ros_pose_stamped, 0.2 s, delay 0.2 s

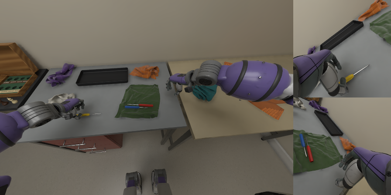R 476 -182 912, 0 0 -100, 87 50 0, 34, tips 15 22 124, 24 72 126, 6 71 125, -10 40 66. L 421 333 844, 0 -1 -100, -100 1 0, 15, tips 17 -26 106, 17 -68 108, 6 -44 74, -10 -40 66. Base. Head -5 55. Camera 143 -6 1341, 57 -5 -82, -9 -100 0
right_pose: {position: {x: 0.4758, y: -0.1818, z: 0.9122}, orientation: {x: 0.502, y: 0.865, z: 0.002, w: 0.001}}
right_gripper: {position: 0.0342}
right_thumb: {thumb_x: 0.0150, thumb_y: 0.0221, thumb_z: 0.1244}
right_index: {index_x: 0.0236, index_y: 0.0716, index_z: 0.1258}
right_middle: {middle_x: 0.0061, middle_y: 0.0709, middle_z: 0.1251}
right_ring: {ring_x: -0.0100, ring_y: 0.0400, ring_z: 0.0660}
left_pose: {position: {x: 0.4214, y: 0.3327, z: 0.8444}, orientation: {x: 0.705, y: -0.709, z: 0.003, w: 0.001}}
left_gripper: {position: 0.0148}
left_thumb: {thumb_x: 0.0171, thumb_y: -0.0260, thumb_z: 0.1061}
left_index: {index_x: 0.0172, index_y: -0.0681, index_z: 0.1075}
left_middle: {middle_x: 0.0065, middle_y: -0.0435, middle_z: 0.0743}
left_ring: {ring_x: -0.0101, ring_y: -0.0400, ring_z: 0.0661}
base: {forward: 0.0000, left: 0.0000, turn_left: 0.000}
head: {pan: -0.086, tilt: 0.958}

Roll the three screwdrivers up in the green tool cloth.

right_pose: {position: {x: 0.4759, y: -0.1818, z: 0.9121}, orientation: {x: 0.502, y: 0.865, z: 0.002, w: 0.001}}
right_gripper: {position: 0.0343}
right_thumb: {thumb_x: 0.0151, thumb_y: 0.0213, thumb_z: 0.1248}
right_index: {index_x: 0.0237, index_y: 0.0722, index_z: 0.1251}
right_ring: {ring_x: -0.0099, ring_y: 0.0400, ring_z: 0.0661}
left_pose: {position: {x: 0.4200, y: 0.3440, z: 0.8275}, orientation: {x: 0.709, y: -0.705, z: 0.000, w: -0.002}}
left_gripper: {position: 0.0153}
left_index: {index_x: 0.0168, index_y: -0.0680, index_z: 0.1075}
left_middle: {middle_x: 0.0065, middle_y: -0.0435, middle_z: 0.0745}
left_ring: {ring_x: -0.0101, ring_y: -0.0400, ring_z: 0.0662}
base: {forward: 0.0000, left: -0.0001, turn_left: 0.000}
